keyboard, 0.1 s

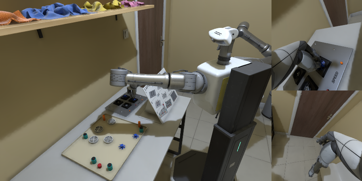R 784 457 1489, 0 100 0, -46 0 89, 104, tips 9 -10 133, 25 112 135, 7 113 135, -11 113 131. L -59 770 1248, -1 100 0, 41 1 -91, 0, tips 18 -44 133, 26 -61 135, 6 -59 134, -11 -43 71. Base. Camera 819, -2 49 87, 100 5 0

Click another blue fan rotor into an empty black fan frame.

L> f2 z8 thumb 0 1 0 middle 1 -1 0
